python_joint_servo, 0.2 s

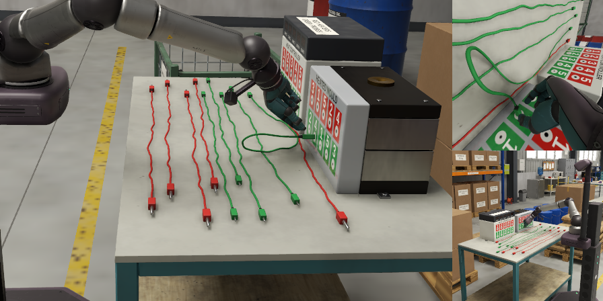R joints 53 69 63 74 -32 36 -121, 717 -132 75, 71 -20 -68, -5 94 -34, 12, tips 15 28 124, 15 66 125, 7 44 73, -10 40 64, -21 39 59. Torso joints 679. Base. Camera 357 -1601 574, 12 93 -36, 99 -11 5
arm.servo_j([0.918, 1.200, 1.102, 1.293, -0.561, 0.635, -2.116])
arm.gripper.move(0.012)
arm.move_thumb(0.015, 0.028, 0.124)
arm.move_index(0.015, 0.066, 0.125)
arm.move_middle(0.007, 0.044, 0.073)
arm.move_ring(-0.010, 0.040, 0.064)
arm.move_little(-0.021, 0.039, 0.059)
torso.move(0.679)
base.move(0.000, 0.000, 0.000)

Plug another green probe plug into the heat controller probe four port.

arm.servo_j([1.006, 1.064, 1.134, 1.445, -0.489, 0.624, -1.980])
arm.move_thumb(0.015, 0.027, 0.124)
arm.move_index(0.015, 0.067, 0.125)
arm.move_middle(0.007, 0.044, 0.075)
arm.move_ring(-0.010, 0.041, 0.066)
